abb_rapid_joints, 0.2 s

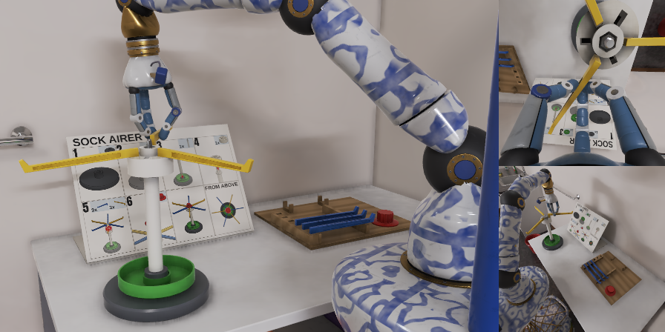R joints -29 39 -8 54 1 91 -21, 563 222 1064, -2 -8 -100, 71 70 -8, 2, tips 0 -14 146, 6 4 144, -4 4 145. Torso joints 491. Base. Camera -266 741 1217, 72 -66 -22, -68 -73 -1
MoveAbsJ [-29.3,38.8,-7.6,53.7,0.9,90.8,-21.4], vmax, fine, tool0;
g_MoveTo 1.9;
Set_thumb [0.0,-14.2,145.9];
Set_index [5.7,3.6,144.0];
Set_middle [-4.4,3.8,145.1];
Set_torso [491.0];
Set_base [0.0,0.0,0.0];

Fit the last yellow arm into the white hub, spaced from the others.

MoveAbsJ [-29.4,38.6,-7.6,55.7,0.8,89.0,-21.3], vmax, fine, tool0;
g_MoveTo 20.3;
Set_thumb [0.0,8.6,132.3];
Set_index [-18.4,-11.2,123.8];
Set_middle [20.6,-12.3,122.6];
Set_base [0.2,0.2,0.0];
